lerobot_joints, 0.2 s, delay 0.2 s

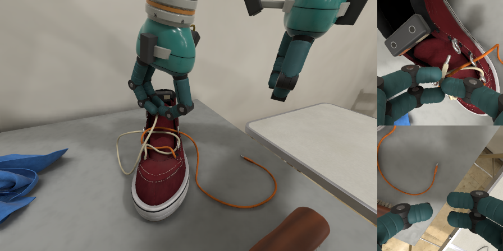R joints 78 70 -62 122 82 -87 108, 424 -217 967, 18 -2 -98, 76 -63 15, 14, tips 0 -16 129, 12 15 131, -12 15 130. L joints 133 14 -128 86 121 -49 122, 475 -21 928, 23 17 -96, -67 -68 -28, 0, tips 0 10 129, 12 -7 131, -12 -2 129. Torso joints 480. Base. Head -12 30. Camera 196 -19 1059, 85 -18 -50, -21 -98 0
{"right_j1.pos": 78.1, "right_j2.pos": 70.5, "right_j3.pos": -62.0, "right_j4.pos": 122.0, "right_j5.pos": 82.0, "right_j6.pos": -87.4, "right_j7.pos": 108.1, "right_grip.pos": 11, "right_thumb_x.pos": 0.0, "right_thumb_y.pos": -16.2, "right_thumb_z.pos": 129.4, "right_index_x.pos": 11.5, "right_index_y.pos": 14.9, "right_index_z.pos": 130.6, "right_middle_x.pos": -11.5, "right_middle_y.pos": 14.7, "right_middle_z.pos": 130.4, "left_j1.pos": 133.0, "left_j2.pos": 13.5, "left_j3.pos": -128.2, "left_j4.pos": 86.2, "left_j5.pos": 120.8, "left_j6.pos": -49.4, "left_j7.pos": 122.4, "left_grip.pos": 0, "left_thumb_x.pos": 0.0, "left_thumb_y.pos": 10.0, "left_thumb_z.pos": 129.3, "left_index_x.pos": 11.5, "left_index_y.pos": -6.6, "left_index_z.pos": 130.8, "left_middle_x.pos": -11.5, "left_middle_y.pos": -2.1, "left_middle_z.pos": 129.2, "t1.pos": 479.6, "forward.pos": 0.0, "left.pos": 0.0, "turn_left.pos": 0.0, "pan.pos": -12.0, "tilt.pos": 30.1}

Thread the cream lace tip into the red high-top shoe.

{"right_j1.pos": 78.1, "right_j2.pos": 70.5, "right_j3.pos": -62.0, "right_j4.pos": 122.0, "right_j5.pos": 82.0, "right_j6.pos": -87.4, "right_j7.pos": 108.1, "right_grip.pos": 11, "right_thumb_x.pos": 0.0, "right_thumb_y.pos": -16.1, "right_thumb_z.pos": 129.4, "right_index_x.pos": 11.5, "right_index_y.pos": 14.7, "right_index_z.pos": 130.5, "right_middle_x.pos": -11.5, "right_middle_y.pos": 14.1, "right_middle_z.pos": 130.2, "left_j1.pos": 132.4, "left_j2.pos": 13.1, "left_j3.pos": -128.5, "left_j4.pos": 86.1, "left_j5.pos": 120.1, "left_j6.pos": -48.7, "left_j7.pos": 122.5, "left_grip.pos": 0, "left_thumb_x.pos": 0.0, "left_thumb_y.pos": 7.1, "left_thumb_z.pos": 127.7, "left_index_x.pos": 11.5, "left_index_y.pos": -2.3, "left_index_z.pos": 128.5, "left_middle_x.pos": -11.5, "left_middle_y.pos": -1.7, "left_middle_z.pos": 128.9, "t1.pos": 479.6, "forward.pos": 0.0, "left.pos": 0.0, "turn_left.pos": 0.0, "pan.pos": -12.0, "tilt.pos": 30.2}
